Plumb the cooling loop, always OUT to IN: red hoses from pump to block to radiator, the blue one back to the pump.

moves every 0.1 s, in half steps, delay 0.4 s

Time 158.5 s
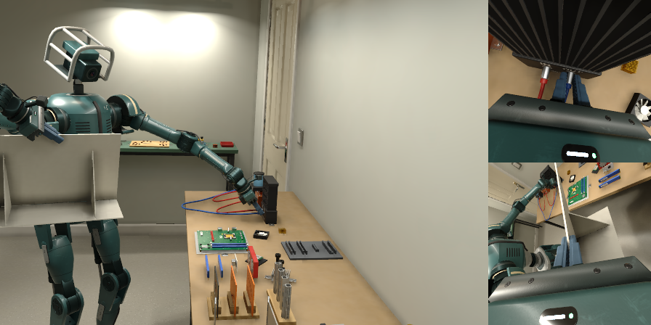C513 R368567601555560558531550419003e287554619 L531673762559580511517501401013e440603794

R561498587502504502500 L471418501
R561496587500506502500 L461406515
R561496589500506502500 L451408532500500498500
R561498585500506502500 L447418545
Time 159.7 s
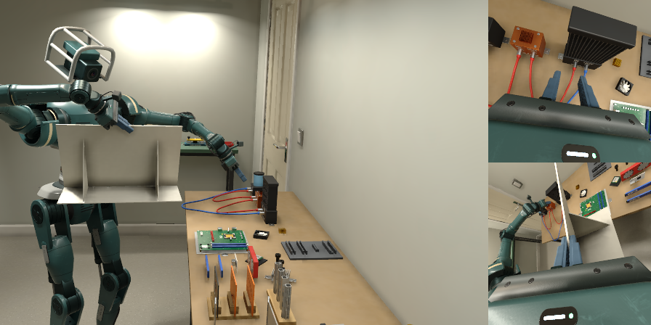C513 R410566657562560550519550416003e300542621 L508637778562578510516500401039e433584831

R561498585500506502500 L423466573
R563496585500506502500 L423466573e404454557
R564496583500506500500 L425466571
R564494583500508500500 L425468571
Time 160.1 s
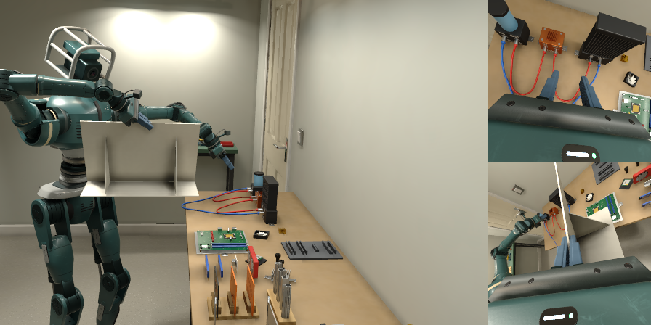C513 R423566675565560547516550415003e314531627 L492628793562578510516500401040e419575847

R562494583500508500500 L430470566
R563496585500506500500 L456480540
R564496583500506500500
R566496584502506500500
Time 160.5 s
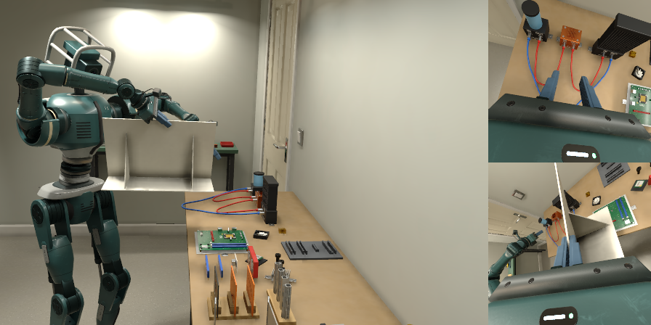C513 R437566694566561544511550414003e331522639 L475620808562578510516500401040e399564859

R566496584502506498500 L502502500
R561494585500506498500
R558494580500506500500
R537496550
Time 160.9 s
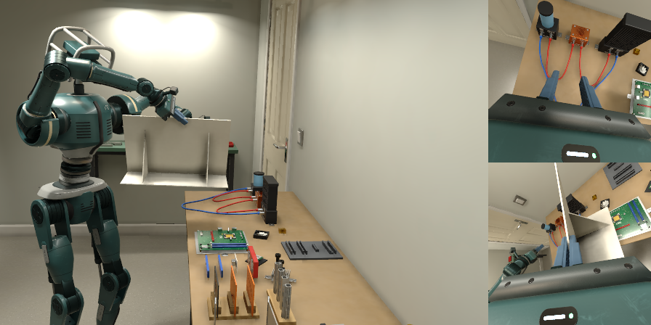C513 R451565713568561540507550413003e346516656 L468617815562578510516500401040e384558863

hold
hold
hold
hold
